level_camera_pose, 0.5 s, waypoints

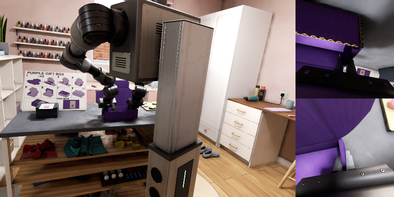R -87 399 1267, -26 83 49, 86 -4 52, 9. L -267 390 1159, -29 81 51, -86 0 -50, 9. Base. Camera 1238, 2 23 97, 100 -9 0
R478600567474583549586496552009 L433597540471581551414500450009 B500500500

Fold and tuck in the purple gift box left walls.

R487603570480582553591496541000 L437600548476581554409500460004
